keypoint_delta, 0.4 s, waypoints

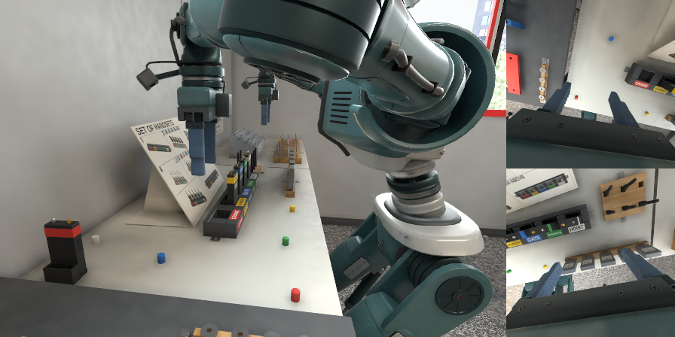R 50 94 1071, 1 100 -1, 14 0 99, 110. L -80 111 457, 0 100 0, 9 0 100, 70. Base. Camera 346, 0 26 97, 100 -2 0

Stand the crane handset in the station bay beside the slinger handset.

R500500500 L415522503454501498545501504 B500500500
